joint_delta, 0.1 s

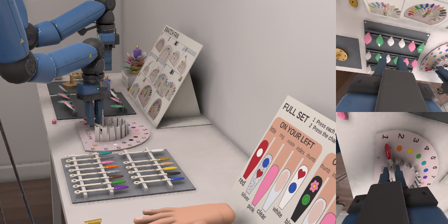R joints -45 12 81 0 -94 -66, 384 92 29, 0 0 -100, 93 37 0, 20. L joints 22 13 100 0 -112 -22, 473 375 135, 1 0 -100, 0 -100 0, 31. Torso joints 758. Base. Camera 148 -1572 594, 26 92 -31, 96 -27 1

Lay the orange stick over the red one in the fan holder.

R500500514500486500500 B500500500
